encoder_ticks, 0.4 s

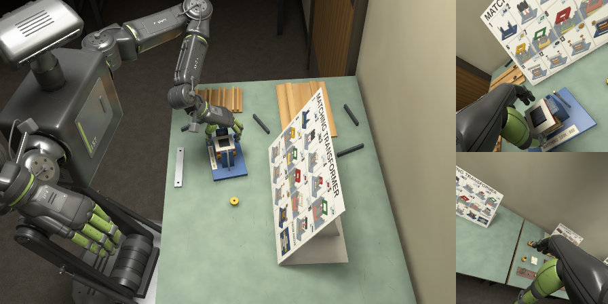R joints 35 115 14 107 117 -94 22, 287 -400 499, 0 0 -100, 100 0 0, 96, tips 15 -12 123, 21 106 124, 4 106 125, -13 107 122, -28 104 102. L joints 88 50 -112 137 38 -91 115, 378 197 91, -1 2 -100, -93 -36 1, 65, tips 15 -7 125, 24 -87 125, 6 -87 125, -10 -41 64, -21 -39 58. Torso joints 445. Base. Camera 673 -770 1234, -18 62 -77, 98 21 -6
2452,3355,2209,3268,3384,983,2294,96,15,-12,123,21,106,124,4,106,125,-13,107,122,-28,104,102,3048,2622,776,3610,2480,1013,3352,65,15,-7,125,24,-87,125,6,-87,125,-10,-41,64,-21,-39,58,445,0,0,2048

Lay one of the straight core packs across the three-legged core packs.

2455,3351,2206,3272,3381,983,2295,96,15,-12,123,21,106,124,4,106,125,-13,107,122,-28,104,102,3121,2615,826,3583,2585,1015,3294,41,15,-18,125,24,-73,125,6,-74,125,-10,-40,66,-21,-39,59,446,0,0,2048
